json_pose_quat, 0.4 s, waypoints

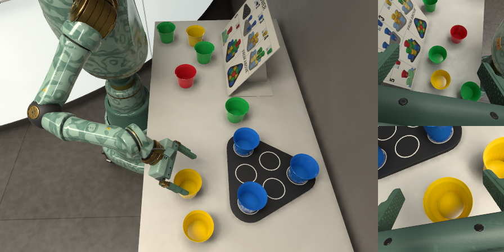R 269 -600 138, 70 -22 -68, -29 -96 1, 110. L 389 213 444, 4 -76 -64, -99 5 -11, 110. Base. Camera 249 -931 899, 4 55 -83, 100 -9 -1
{"right": {"position": [0.269, -0.600, 0.138], "rotation": [0.061, 0.908, -0.133, 0.393], "gripper": 0.110}, "left": {"position": [0.389, 0.213, 0.444], "rotation": [0.267, 0.609, -0.672, 0.326], "gripper": 0.110}, "base": [0.000, 0.000, 0.000]}

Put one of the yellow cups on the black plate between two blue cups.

{"right": {"position": [0.243, -0.592, 0.116], "rotation": [0.066, 0.906, -0.154, 0.388]}, "left": {"position": [0.388, 0.213, 0.443], "rotation": [0.265, 0.609, -0.672, 0.327]}, "base": [0.000, 0.000, 0.001]}
